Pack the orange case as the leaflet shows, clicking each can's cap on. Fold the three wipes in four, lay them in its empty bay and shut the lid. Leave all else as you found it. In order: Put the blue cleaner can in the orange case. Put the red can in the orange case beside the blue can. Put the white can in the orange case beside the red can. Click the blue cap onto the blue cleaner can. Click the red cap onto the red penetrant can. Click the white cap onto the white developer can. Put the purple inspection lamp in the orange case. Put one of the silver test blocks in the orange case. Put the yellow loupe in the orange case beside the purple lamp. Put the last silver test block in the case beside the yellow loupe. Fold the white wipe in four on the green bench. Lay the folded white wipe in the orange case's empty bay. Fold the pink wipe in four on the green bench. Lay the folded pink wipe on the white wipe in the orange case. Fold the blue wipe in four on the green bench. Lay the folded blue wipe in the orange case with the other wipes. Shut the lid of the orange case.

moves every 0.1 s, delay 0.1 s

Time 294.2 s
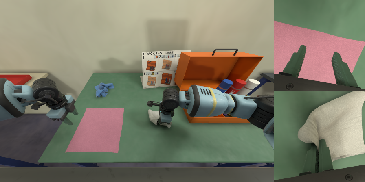C544 R540633317500600501514500599003e609564289 L415615312500600501501499600050e362546258 E500544

hold
hold
R500500500
hold
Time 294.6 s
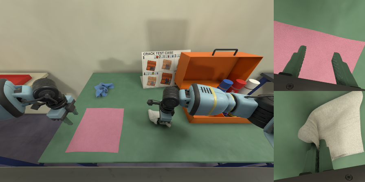C544 R540632317500600500514500599003e609564289 L415615312500600501501499600050e362546258 E500544

hold
R501496502
R502492504
R502487507
R503483509
